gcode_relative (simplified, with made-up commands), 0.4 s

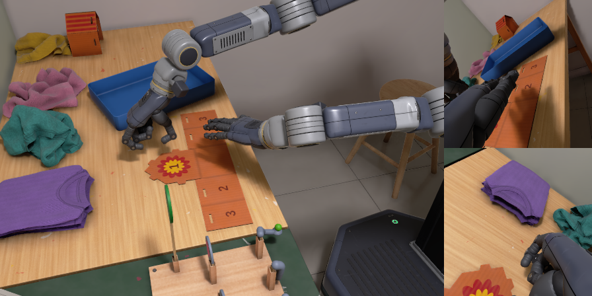R 692 -266 769, -9 13 -99, 99 -11 -11, 25, tips 16 19 107, 16 75 107, 6 44 74, -10 40 66, -22 39 60. L 504 -173 763, 10 -22 -97, -38 89 -24, 28, tips 56 -104 74, 26 -141 101, 5 -154 102, -18 -145 97, -40 -121 88. Base. Camera 802 489 1401, -26 -71 -65, -93 36 -2

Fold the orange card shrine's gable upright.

T1 G91 G1 X0.0 Y0.0 Z-36.0 A0.0 B0.0 C0.0 S25.6
T2 G91 G1 X0.5 Y-1.6 Z-56.1 A-0.1 B0.3 C-0.3 S28.4
